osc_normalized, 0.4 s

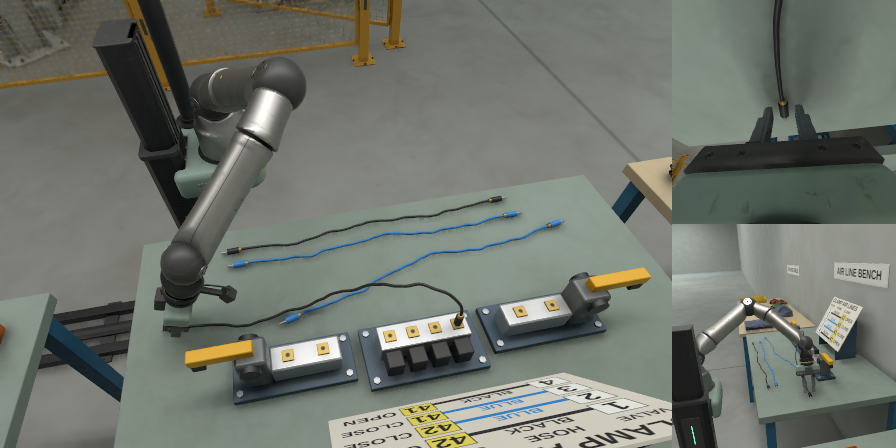R -79 -529 29, -35 3 -94, -8 -100 0, 31. Base. Camera 201 -990 821, 9 64 -76, 98 -18 -3

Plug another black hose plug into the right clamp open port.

[-0.032, 0.006, -0.078, 0.000, 0.000, 0.000, 0.44, 0.000, 0.000, 0.000]
